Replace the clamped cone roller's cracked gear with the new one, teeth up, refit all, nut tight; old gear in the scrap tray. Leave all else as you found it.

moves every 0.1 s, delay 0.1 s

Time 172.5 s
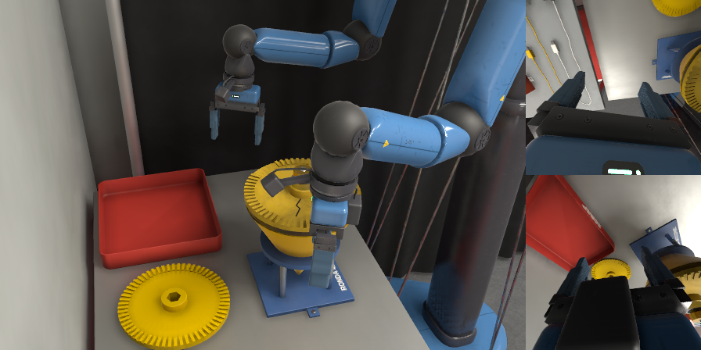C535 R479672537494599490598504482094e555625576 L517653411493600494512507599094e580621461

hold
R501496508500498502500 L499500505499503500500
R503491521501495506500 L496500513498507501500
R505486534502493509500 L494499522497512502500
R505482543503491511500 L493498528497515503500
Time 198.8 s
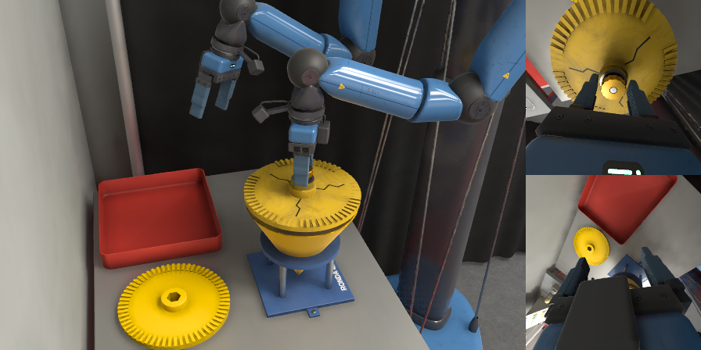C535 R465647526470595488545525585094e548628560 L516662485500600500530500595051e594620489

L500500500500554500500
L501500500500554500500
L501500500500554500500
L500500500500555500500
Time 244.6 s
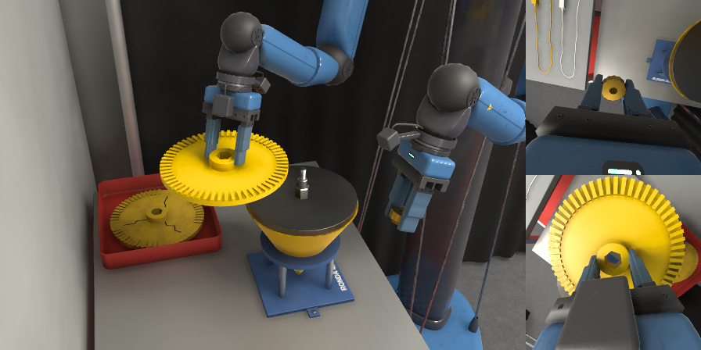C535 R480643472485593467409500542052e534626544 L551648429473594479476515596037e624628485

R551487516500496500500
R550492516500496500500
R547501516
R543513515
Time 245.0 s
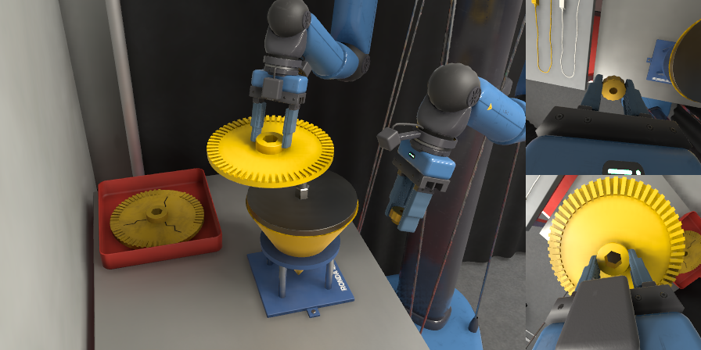C535 R501639479486593467407499538052e544628554 L551648429473594479476515596037e624628485

R535520512
R525520509
R514513506
R505505503
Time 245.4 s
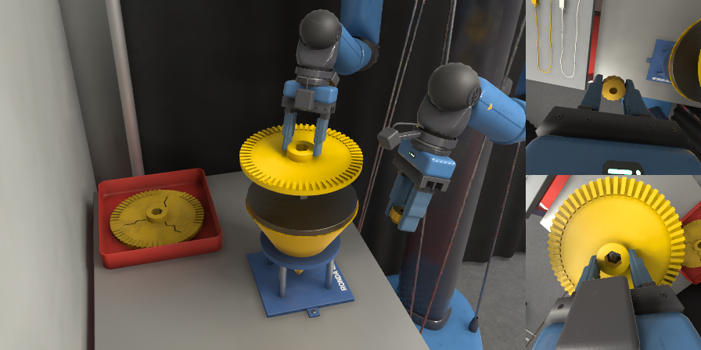C535 R515648484486593467407500537052e552628568 L551648429473594479476515596037e624628485

hold
R501498500
hold
R501499502500497500500
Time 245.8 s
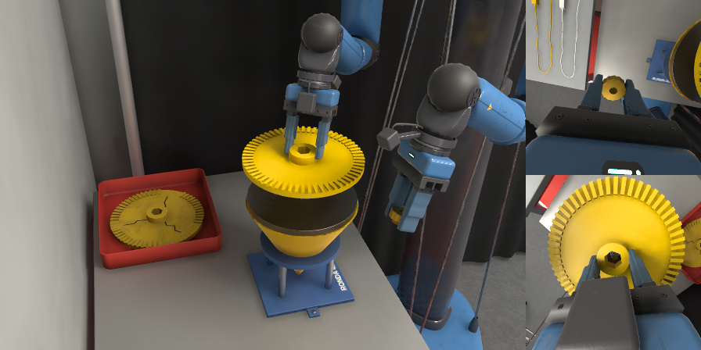C535 R515649484487593467407500537052e553628570 L551648429473594479476515596037e624628485

R502502504499493500500
R502509504499492500500
R501517503
R501521501
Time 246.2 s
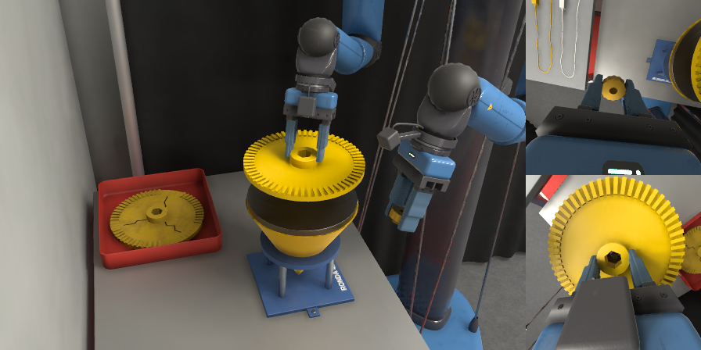C535 R516653485490593465404500529052e554628572 L551648429473594479476515596037e624628485

R501522501
R501518500
R501512501
R501508501
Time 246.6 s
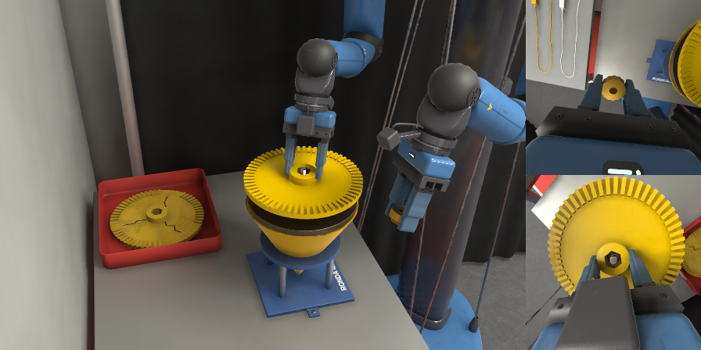C535 R516662485490593466404500529052e556627575 L551648429473594479476515596037e624628485

R501507501
R501505501500500500500
hold
hold
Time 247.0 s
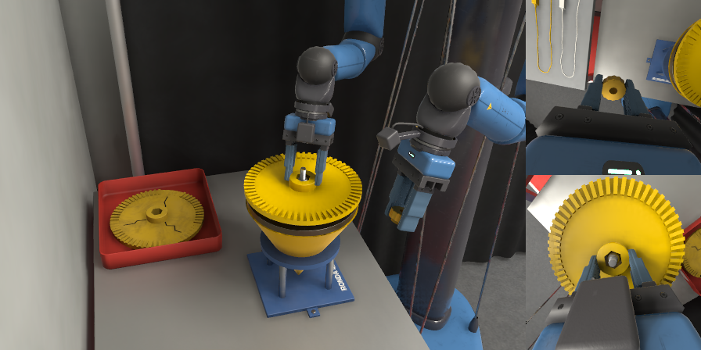C535 R516666485490593466404500529052e556627576 L551648429473594479476515596037e624628485

hold
hold
R501501500
R501504500
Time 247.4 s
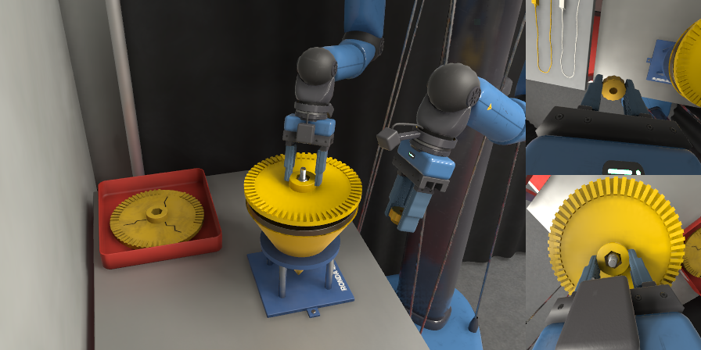C535 R516666485490593466404500529052e556627576 L551648429473594479476515596037e624628485

R501506500
R501507500500500500526
R501504500
R501500500
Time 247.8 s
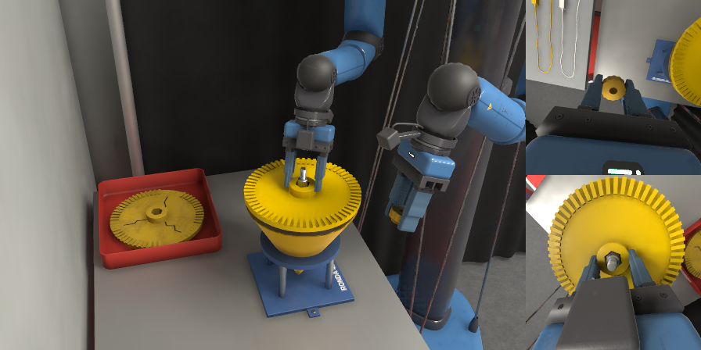C535 R516670485490594466404500529052e556627576 L551648429473594479476515596037e624628485

hold
hold
hold
R500497501
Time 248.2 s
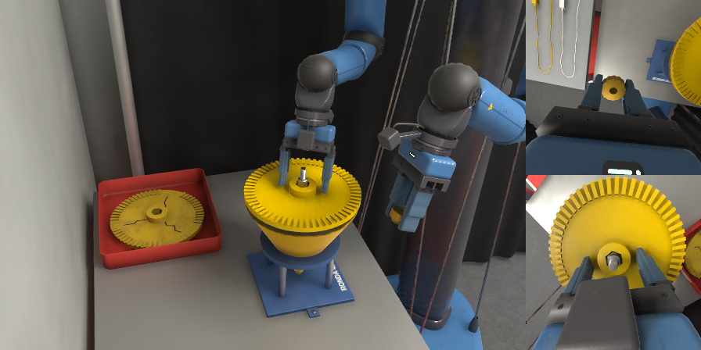C535 R516670485490593466404500529078e556627576 L552648429473594479476515596037e624628485

R500486501
R500473500
R500463500
R503460502501501500500
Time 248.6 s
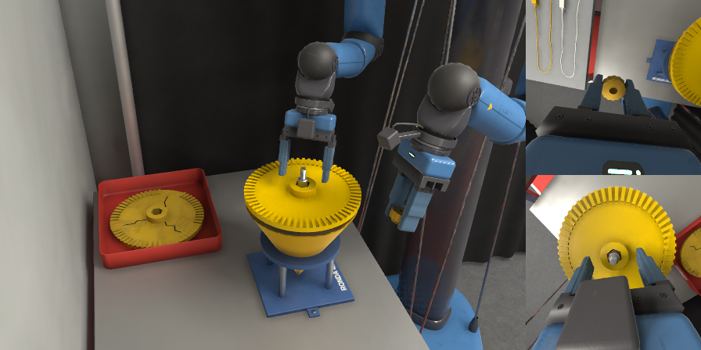C535 R516661485490593466404500529078e556627575 L551648429473594479476515596037e624628485

R512467511505506500500
R521478521509510501500
R524487528511511501500
R523494532511510500500
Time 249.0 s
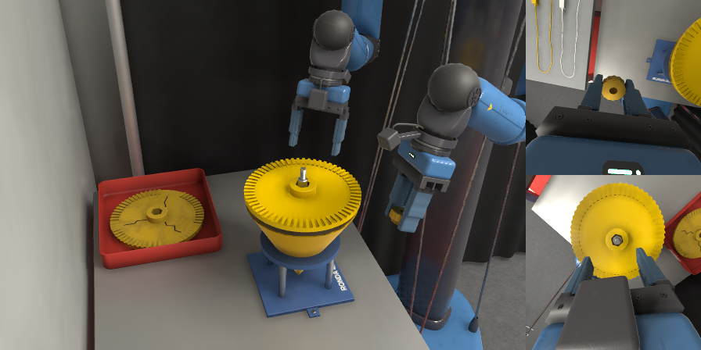C535 R522649491486596475408496538078e553628574 L551648429473594479476515596037e624628485

R520504537509506500500
R517513542507503500500
R515518545506501499500
R513521547505500499500
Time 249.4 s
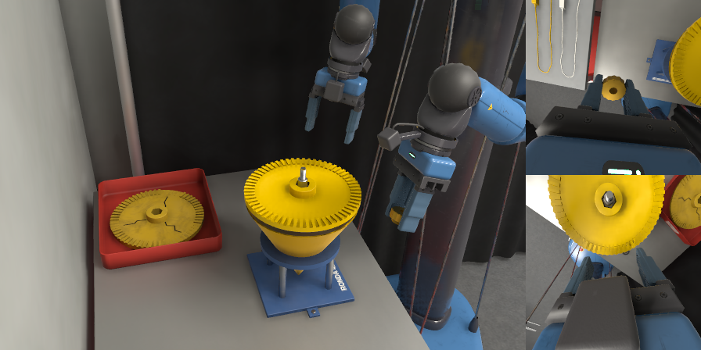C535 R531651508484598488411491545078e553625585 L551648429473594479476515596037e624628485

R512523545505500499500
R511524542504500499500
R508527537503501500500
R504530531501502500500
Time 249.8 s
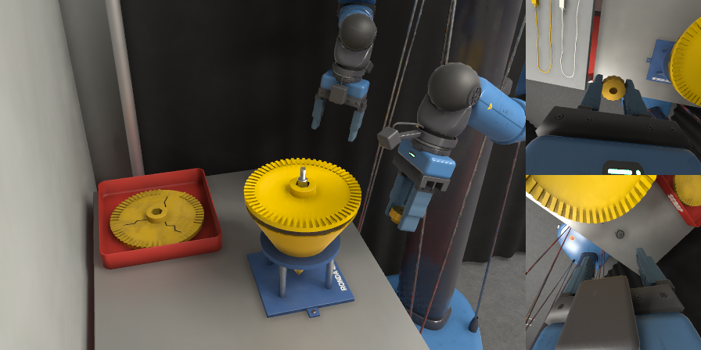C535 R535662527485599495411489545078e555616607 L551648429473594479476515596037e624628485

R501532524499504500500
R498535519497505500500
R494539513496506500500
R492542507494507501500
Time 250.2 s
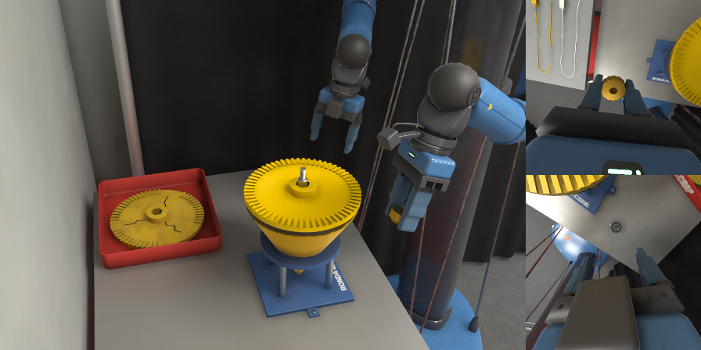C535 R535677538485599494414490550078e559607618 L551648429473594479476515596037e624628485

R489544501492508502500
R486546497491509502500
R484547494491510501500
R484547493491509501500
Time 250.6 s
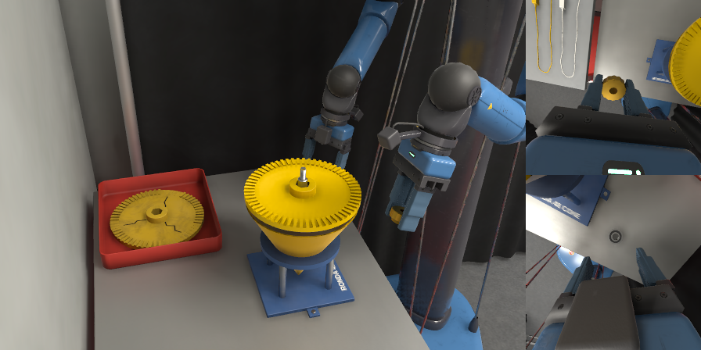C535 R530698538481597485422495562078e574608613 L552648429473594479476515596037e624628485

R487546494493507502500
R490544496494506502500
R494536499
R498526500499501500500
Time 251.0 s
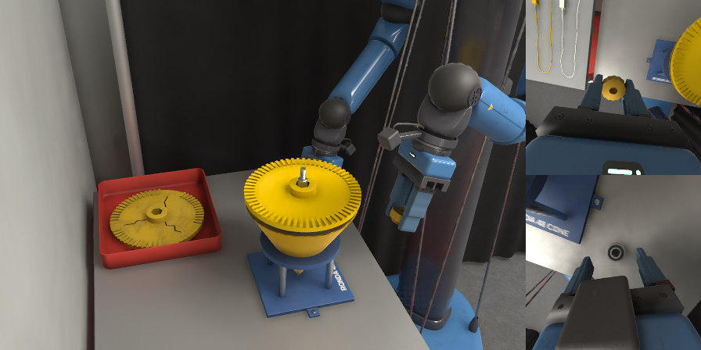C535 R525718536477595477429500570078e581614597 L552648429473594479476515596037e624628485

R500513500
R500503500
hold
hold
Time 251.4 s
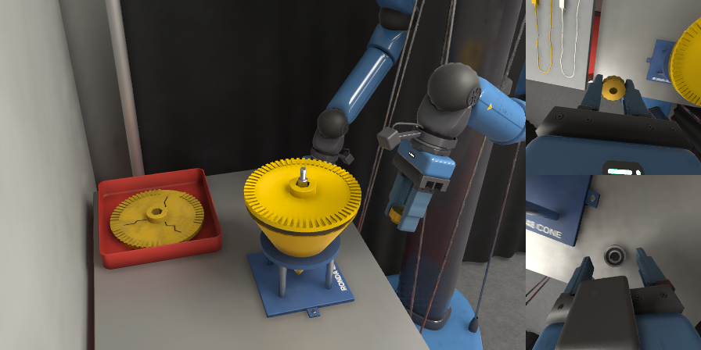C535 R524723535477595477429500570078e580616594 L551648429473594479476515596037e624628485

R500510500500500500492
R500520500
R500521500
R500517500
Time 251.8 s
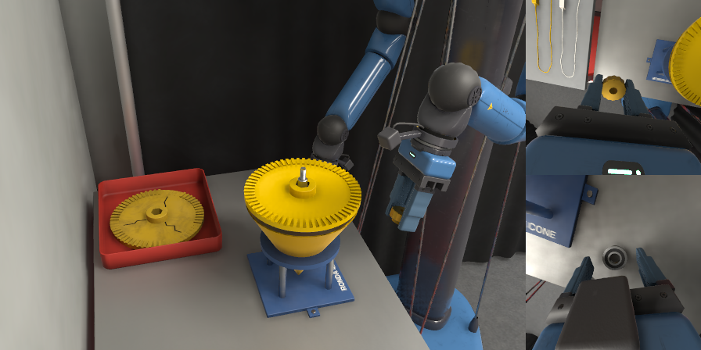C535 R524729535477595477429500570078e578618592 L552648429473594479476515596037e624628485

R500509500
hold
hold
R500500501
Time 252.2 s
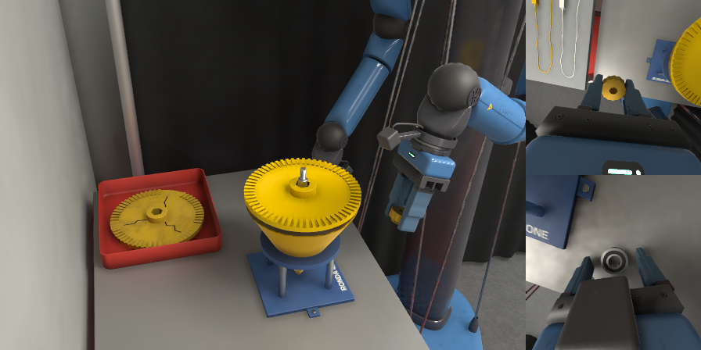C535 R524732535477595477429500570070e576619589 L551648429473594479476515596037e624628485

R500500501500500500460
R500500500500500500460
R500500500500500500460
R500500500500500500490
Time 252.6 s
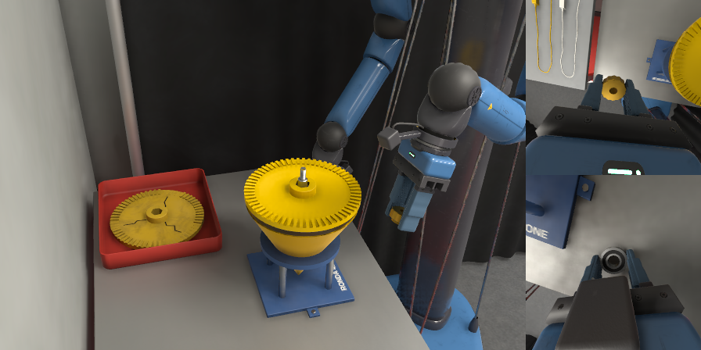C535 R524732536477595477429500570046e576619589 L551648429473594479476515596037e624628485

R500500500500500500490
R500500500500500500490
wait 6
R500501500
hold
hold
R500488500
R499473500
R497461500501501501500
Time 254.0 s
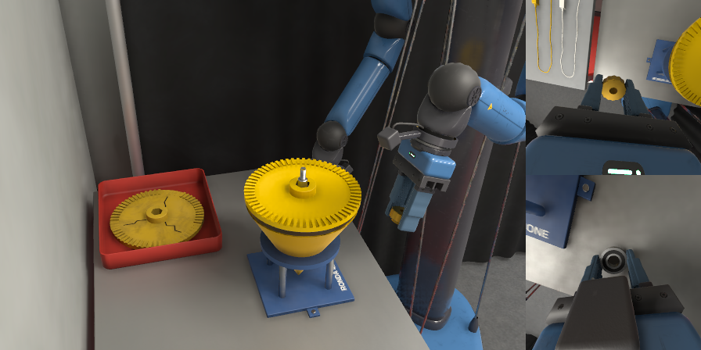C535 R524730536477595477429500570046e577619590 L551648429473594479476515596037e624628485

R495454500501503501500
R493451500501503501500
R492450499501503502500
R491450499502504502500
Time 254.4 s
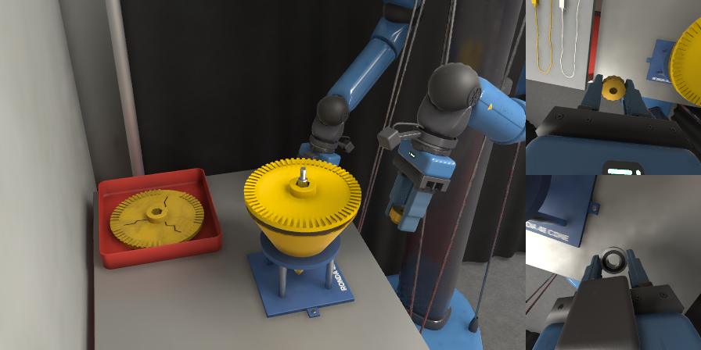C535 R523711536476595479431498572046e583613597 L552648429473594479476515596037e624628485

R490450499502504502500
R490450499502504502500
R491450499502504502500
R492452497501503502500
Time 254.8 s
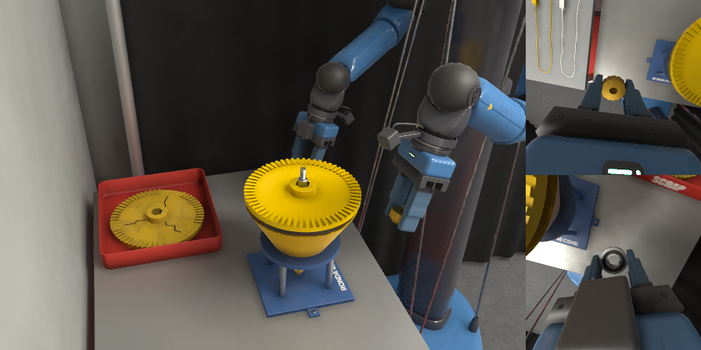C535 R519689535472595483436495576046e585609602 L551648429473594479476515596037e624628485

R492454494501502502500
R493458488501500501500
R494462482500498501500
R495466476500496501500
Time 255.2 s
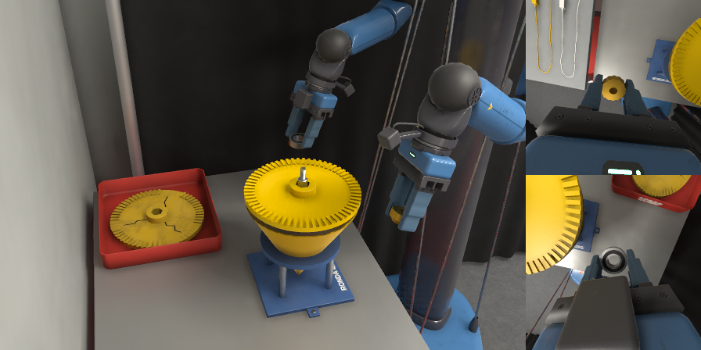C535 R515668532469594486438492578046e582610604 L552648429473594479476515596037e624628485

R496471470499493501500
R497476463498491500500
R499479458498489500500
R500482453497487500500
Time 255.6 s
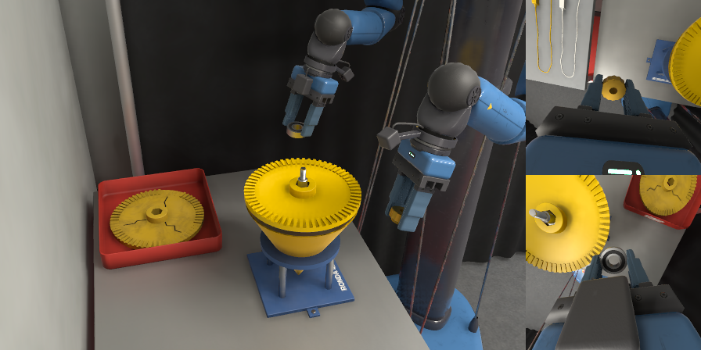C535 R514655519470594481431492572046e570617598 L551648429473594479476515596037e624628485

R501484451497486500500
R501486451497486499500
R501489453498486498500
R503498462500487496500
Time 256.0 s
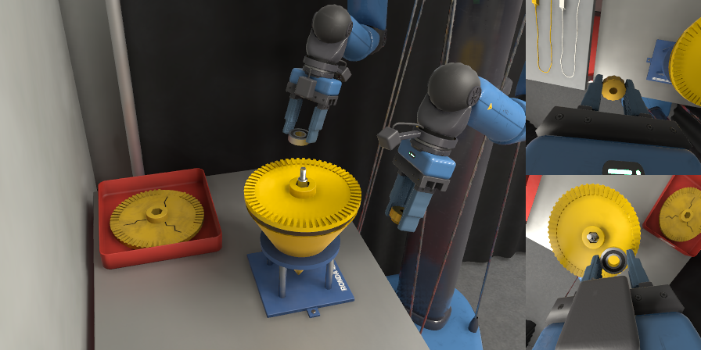C535 R514648498475593472417495556046e558626582 L551648429473594479476515596037e624628485

R504507471502488495500
R503514483502492496500
R501516493501496497500
R500510499
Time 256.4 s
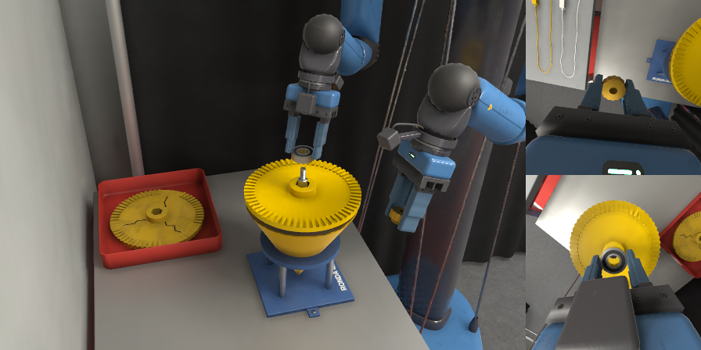C535 R515651484486595471409499541046e552628569 L551648429473594479476515596037e624628485

hold
R501500501
hold
hold
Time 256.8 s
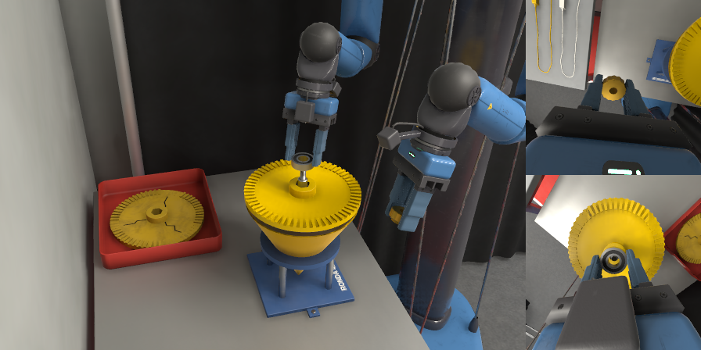C535 R515653484487595470408500540046e552628569 L551648429473594479476515596037e624628485

hold
R500508501
R501517502
R501518501
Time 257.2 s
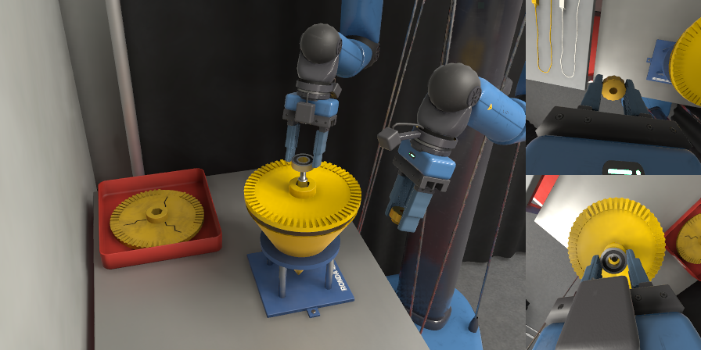C535 R515655484487595471408500540046e553628570 L551648429473594479476515596037e624628485

R501515501
R500512500
R500510500
R500508501
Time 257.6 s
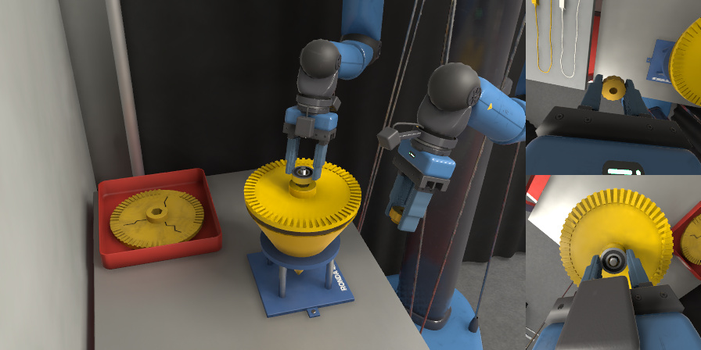C535 R515662484487595471408500540046e554628572 L551648429473594479476515596037e624628485

R500508501
hold
hold
R500501500
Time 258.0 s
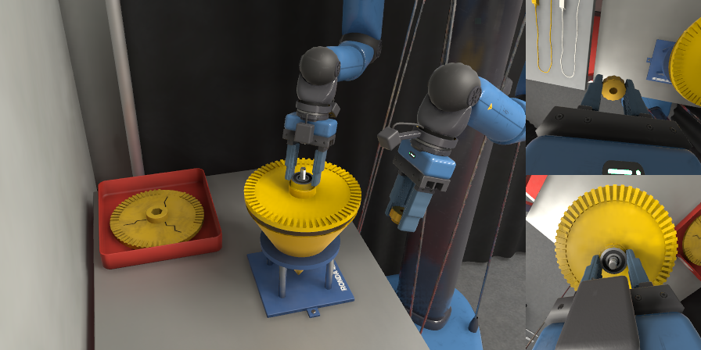C535 R515665485487595470408500540046e554628573 L552648429473594479476515596037e624628485

hold
R500501500500500500522
hold
hold
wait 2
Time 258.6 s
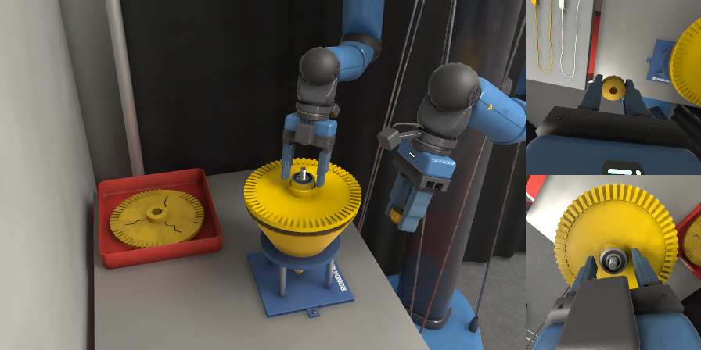C535 R515666485487595470408500540068e554628573 L551648429473594479476515596037e624628485

hold
R501497500 L499499502
R500486500 L492500511500502500500
R499473501500501500526 L483501521500505500500
R493466505499504498500 L476501530500507501500
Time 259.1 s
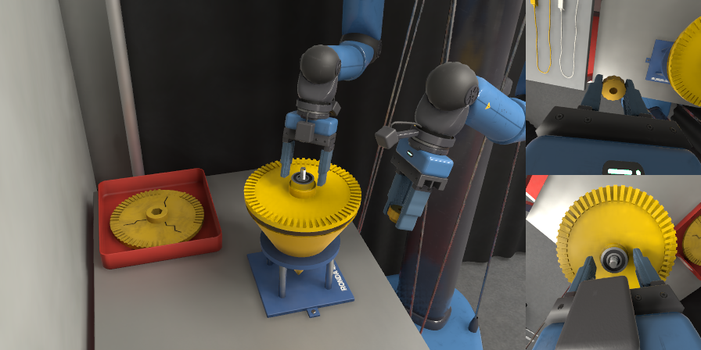C535 R515663484487595470408500540068e554628573 L550648431473594479478515596037e624628485

R485464510498507496500 L471501536500508501500
R475468516497511496500 L469502539501509500500
R468474523497514497500 L470502541502510499500
R462482528500516499500 L471502542502511498500
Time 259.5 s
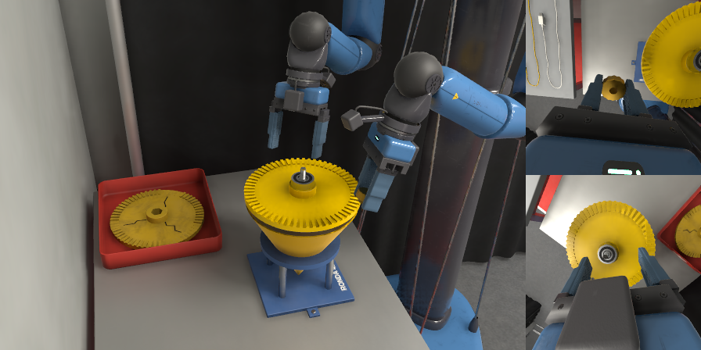C535 R509648489488594469413506550092e553628568 L538649446471594483489515598037e621628486

R459490531503517502500 L472503543503511496500
R458495533504517503500 L474504543504511494500
R458499535504517503500 L476504543504510492500
R459503536503518502500 L478505541504509490500
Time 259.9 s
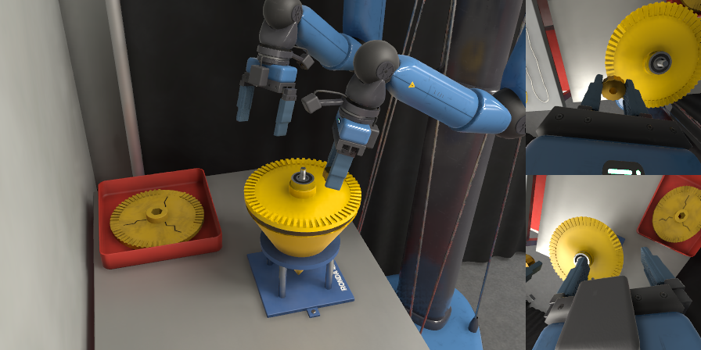C535 R492642502480595474428504569094e553629564 L526650465475596491506511599037e612627486

R460506537502518502500 L480506539504508489500
R462508537501518501500 L484504532503506490500
R465509535501517501500 L489503523502503492500
R472508528501514501500 L496507512502499492500
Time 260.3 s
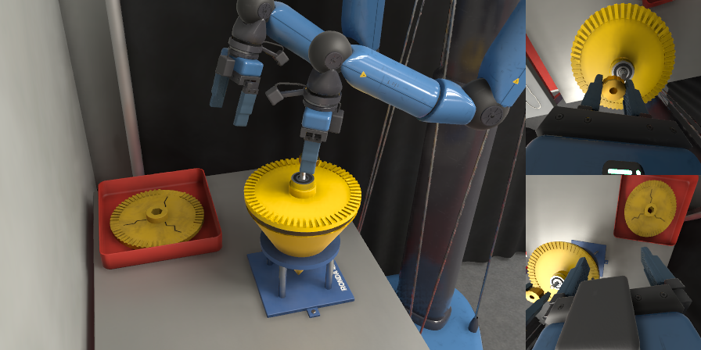C535 R474645518473595483449501586094e551629562 L517653482490599498519504598037e598623488

R480505521501510501500 L501511503501496492500
R489502511501506501500 L502507499501497495500
R497501503 L501502499
hold
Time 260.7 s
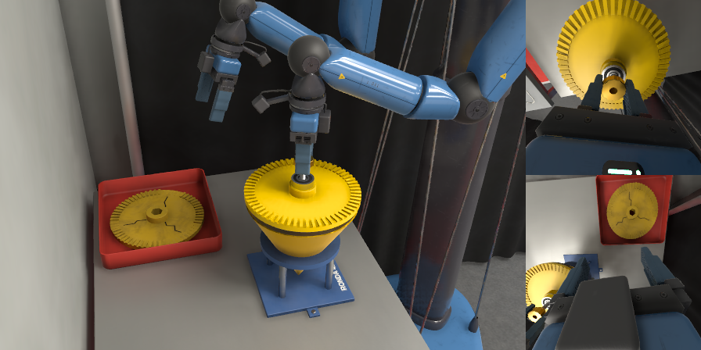C535 R465647527470595488463500593094e548629560 L516657485500600500517500599037e592620489

hold
L500502501
L500505501
L501507501
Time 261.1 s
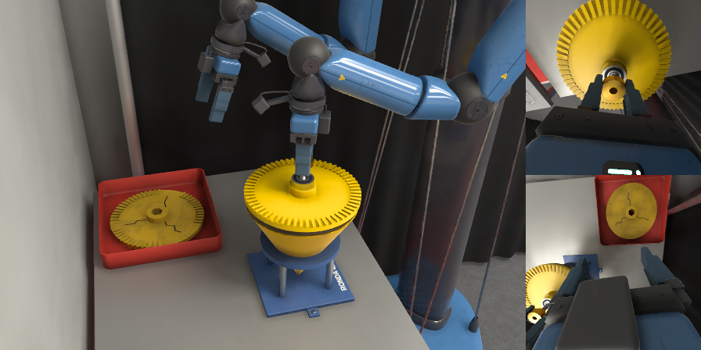C535 R465647527470595488464500593094e548629560 L516657485500600500517500599037e592620489

L501506500
L500503500
hold
hold
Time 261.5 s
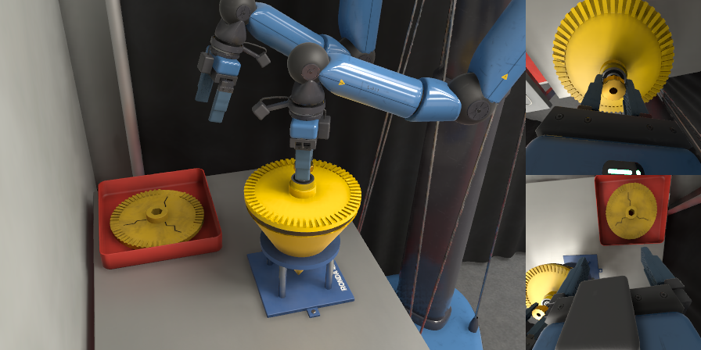C535 R465647527470595488464500593094e548629560 L516660485500600500517500599037e593621489

hold
hold
L500503500
L501506500
L501506500
